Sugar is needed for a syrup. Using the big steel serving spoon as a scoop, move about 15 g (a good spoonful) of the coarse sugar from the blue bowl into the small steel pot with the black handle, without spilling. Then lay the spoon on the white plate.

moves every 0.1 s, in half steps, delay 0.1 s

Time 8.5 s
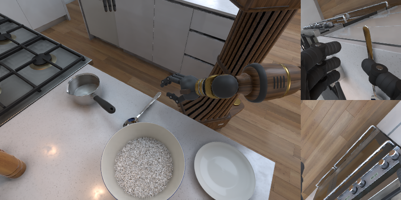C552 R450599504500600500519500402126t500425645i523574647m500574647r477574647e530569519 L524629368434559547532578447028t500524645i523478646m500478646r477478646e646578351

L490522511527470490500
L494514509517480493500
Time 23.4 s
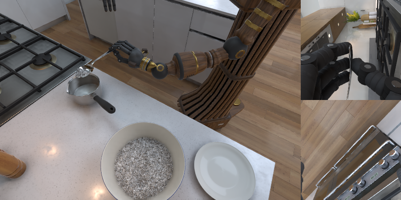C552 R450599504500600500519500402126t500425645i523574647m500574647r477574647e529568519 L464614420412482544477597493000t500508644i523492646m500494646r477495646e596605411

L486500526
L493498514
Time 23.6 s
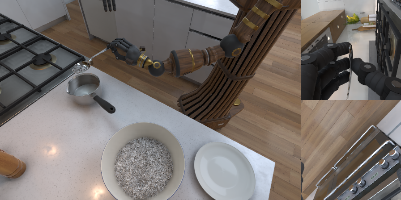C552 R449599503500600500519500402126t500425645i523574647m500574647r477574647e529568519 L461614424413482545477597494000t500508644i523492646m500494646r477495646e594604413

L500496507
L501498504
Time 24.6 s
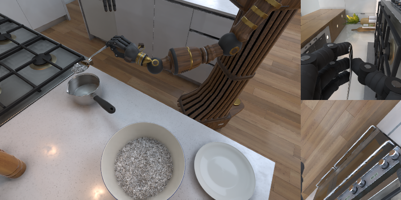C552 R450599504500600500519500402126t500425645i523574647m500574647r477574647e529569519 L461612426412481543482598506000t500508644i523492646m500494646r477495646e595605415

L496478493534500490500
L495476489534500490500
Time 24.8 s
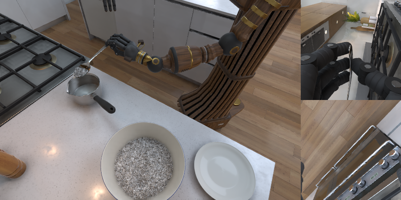C552 R450599504500600500519500402126t500425645i523574647m500574647r477574647e529569519 L460610425411479541486597519000t500508644i523492646m500494646r477495646e595605415

L495474484533500492500
L493470483532498494500
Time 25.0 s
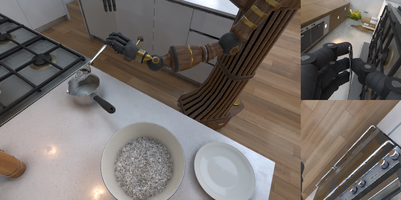C552 R450599504500600500519500402126t500425645i523574647m500574647r477574647e529569519 L459608423410478538490594532000t500508644i523492646m500494646r477495646e595605416

L493468478533498495500
L494468476531498496500
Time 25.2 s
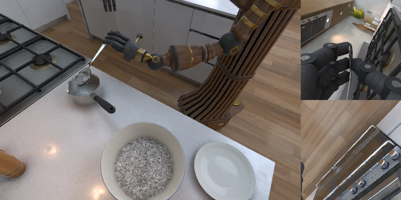C552 R450599503500600500519500402126t500425645i523574647m500574647r477574647e529569519 L458604421409475534492590543000t500508644i523492646m500494646r477495646e595605415

L493468471532498498500
L492468467533498500500
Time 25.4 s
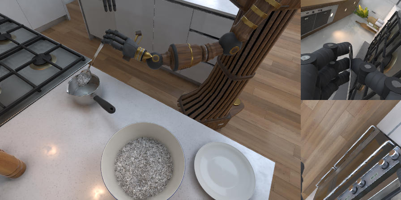C552 R450599503500600500519500402126t500425645i523574647m500574647r477574647e529569519 L457601418409473530493584554000t500508644i523492646m500494646r477495646e594605415

L495468463533498500500
R503498501 L498466461534496501500
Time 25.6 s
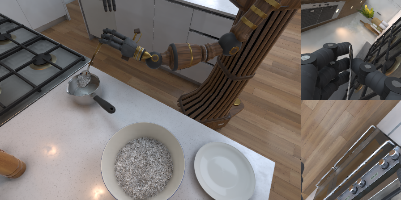C552 R450599504500600500519500402126t500425645i523574647m500574647r477574647e530569519 L456598414408469526493576565000t500508644i523492646m500494646r477495646e594604414

L497470459534496501500
R498500497 L496474454534496501500
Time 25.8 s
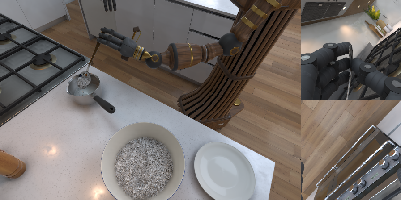C552 R450599504500600500519500402126t500425645i523574647m500574647r477574647e530569519 L456594410408466520492566575000t500508644i523492646m500494646r477495646e593604413

L497476452535494503500
L499480451535494506500
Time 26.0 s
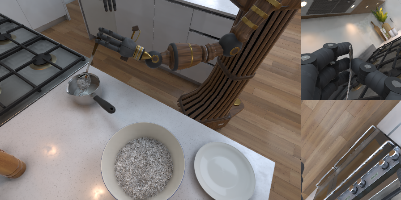C552 R450599504500600500519500402126t500425645i523574647m500574647r477574647e530568519 L456591404408463514491555583000t500508644i523492646m500494646r477495646e593604411

L501482451533494507500
L504484452533492507500
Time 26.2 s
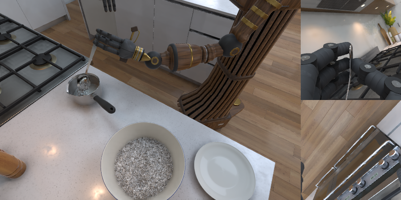C552 R450599503500600500519500402126t500425645i523574647m500574647r477574647e529568519 L456589398409460507488543590000t500508644i523493646m500494646r477494646e593604410

R502498503 L505486453535492506500
L503490450534494504500
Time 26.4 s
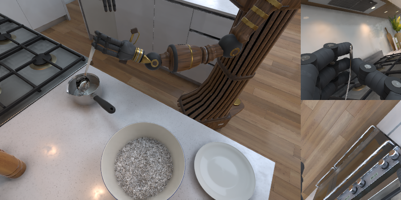C552 R450599503500600500519500402126t500425645i523574647m500574647r477574647e529568519 L456588393410457499485530594000t500508644i523493646m500494646r477494646e593604410

L503490446534496504500
L503492446534496504500
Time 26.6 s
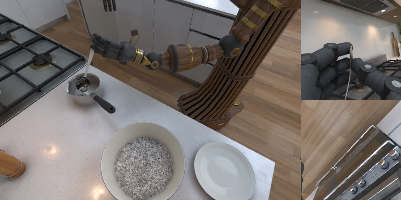C552 R450599504500600500519500402126t500425645i523574647m500574647r477574647e529569519 L456587387410457492483518597000t500508644i523493646m500494646r477494646e592603408

R502498499 L503496450530496502500
L503498465523496502500
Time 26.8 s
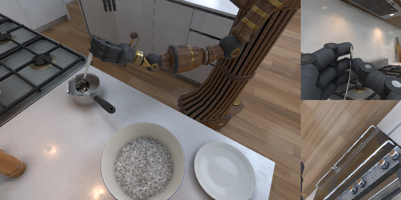C552 R450599504500600500519500402126t500425645i523574647m500574647r477574647e529569519 L456586380411457485481505598000t500508644i523493646m500494646r477494646e592603406

L502498477516498502500
L502498489
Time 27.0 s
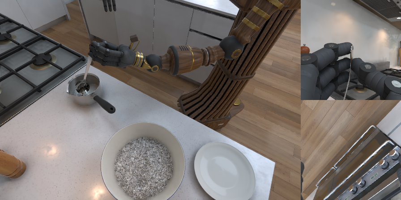C552 R450599504500600500519500402126t500425645i523574647m500574647r477574647e529569519 L457586377411458481480497598000t500508644i523494646m500494646r477493646e592603406

L501498497503498501500
hold
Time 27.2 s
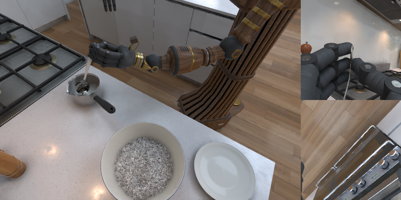C552 R450599504500600500519500402126t500425645i523574647m500574647r477574647e530569519 L457586376411459480480495598000t500508644i523494646m500494646r477493646e592603406

L501498502500500500500
hold
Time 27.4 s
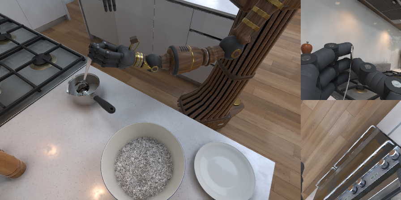C552 R450599504500600500519500402126t500425645i523574647m500574647r477574647e530569519 L457586376411459479480495598000t500508644i523494646m500494646r477493646e592603406

Lr500519490
hold
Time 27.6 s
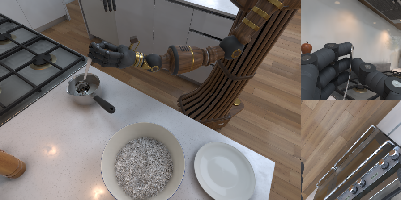C552 R450599504500600500519500402126t500425645i523574647m500574647r477574647e529569519 L457586376411459480480495598000t500508644i523494646m500494646r477493646e592603406

L501492509496500501500
L500482519490502499500
L500466533483504499500
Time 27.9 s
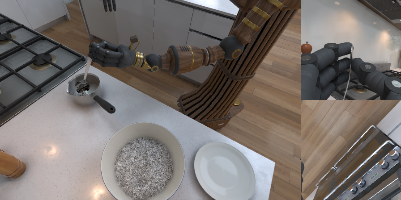C552 R450599504500600500519500402126t500425645i523574647m500574647r477574647e529569519 L457585377411459481480497598000t500508644i523494646m500494646r477493646e592603406

L504454546473504499500
L514450543467500500500
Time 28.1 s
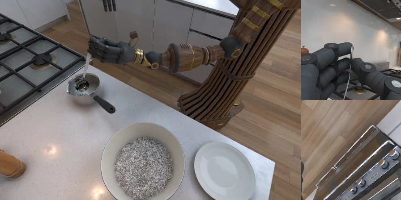C552 R450599503500600500519500402126t500425645i523574647m500574647r477574647e529569519 L456581381410458485482505598000t500508644i523494646m500494646r477493646e593604408

R503498501 L530452531462496501500
R501498502 L551466505459490503500
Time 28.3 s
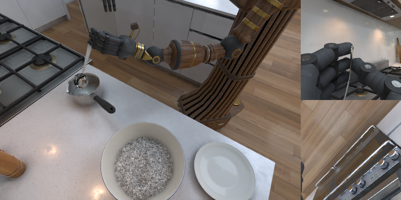C552 R450599503500600500519500402126t500425645i523574647m500574647r477574647e530569519 L459575386411456490481518596000t500508644i523494646m500494646r477493646e596605408

L570484476458484506500
L586498453458478509500
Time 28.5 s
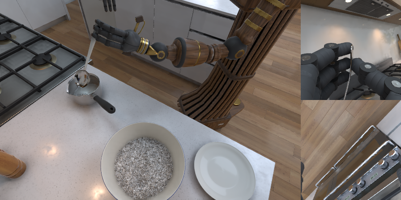C552 R450599504500600500519500402126t500425645i523574647m500574647r477574647e529568519 L465573385411454493476533591000t500508644i523494646m500494646r477493646e603606405

L596508439458474506500t500475486i500522487
R503498501 L599518433460472500500
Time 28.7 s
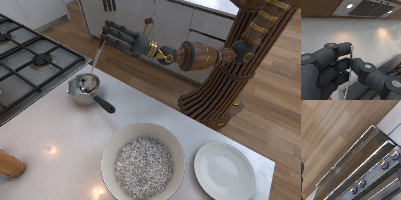C552 R450599504500600500519500402126t500425645i523574647m500574647r477574647e529568519 L475573380413451493467547582000t500508644i523494646m500494646r477494646e613608399

L598526434460472497500
L596534435461472492500
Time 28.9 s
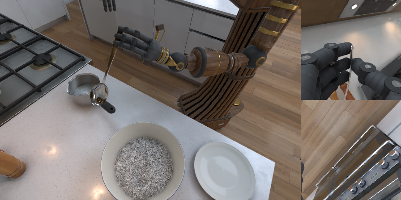C552 R450599504500600500519500402126t500425645i523574647m500574647r477574647e529569519 L486575372413451492460559570000t500508644i523493646m500494646r477494646e624607391

R501500497 L593540434461472485500
L591546438462474482500
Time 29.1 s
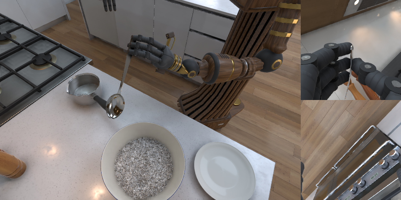C552 R450599504500600500519500402126t500425645i523574647m500574647r477574647e529569519 L497580365412454490457571556000t500508644i523493646m500494646r477494646e636603383

L589552439464474478500
L586556441466474474500
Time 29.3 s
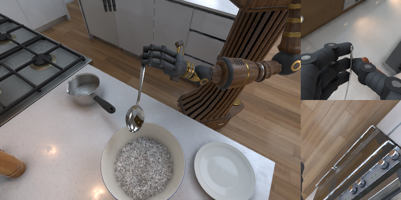C552 R450599503500600500519500402126t500425645i523574647m500574647r477574647e529568519 L507585358409460488459581541000t500508644i523493646m500494646r477494646e647597375

L584560445469476470500
R499500503 L579562446474476467500
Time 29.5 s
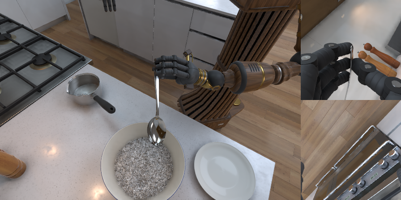C552 R450599503500600500519500402126t500425645i523574647m500574647r477574647e529568519 L516592352407468484465590527000t500508644i523493646m500494646r477494646e656590367

L573566447477474465500
L568570446481476464500
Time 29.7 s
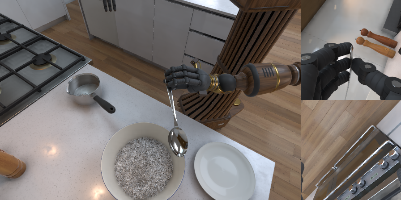C552 R450599503500600500519500402126t500425645i523574647m500574647r477574647e529568519 L525599346405479479475596515000t500508644i523493646m500494646r477494646e663582362

L563570447488478463500
L558572450493478464500
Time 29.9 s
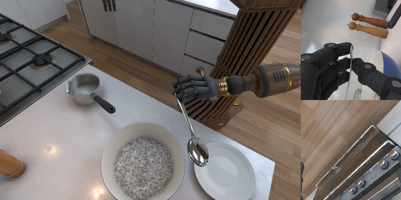C552 R450599503500600500519500402126t500425645i523574647m500574647r477574647e529568519 L532607340405491472488599507000t500508644i523493646m500494646r477494646e666575358

R503498501 L558572453496480464500
L557572456498482463500
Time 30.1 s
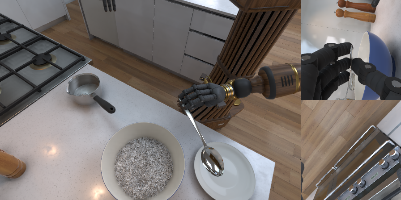C552 R450599504500600500519500402126t500425645i523574647m500574647r477574647e530569519 L538615335406503465501600505000t500508644i523493646m500494646r477494646e668571356

L554570458502482463500
R499500498 L545564466507486464500
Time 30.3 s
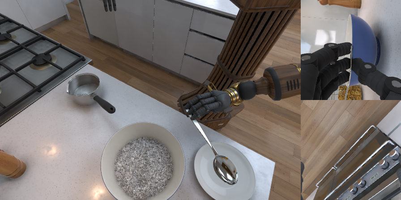C552 R450599504500600500519500402126t500425645i523574647m500574647r477574647e530568519 L544623330410516459515599505000t500508644i523493646m500494646r477494646e669568354

L536554474511492466500
L523542485514496470500
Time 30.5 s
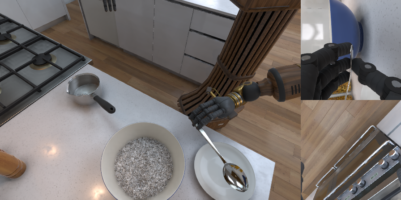C552 R450599503500600500519500402126t500425645i523574647m500574647r477574647e530568519 L549631327415529456527596510000t500508644i523493646m500494646r477494646e669564351

L513530494516498473500
L507522500515500478500
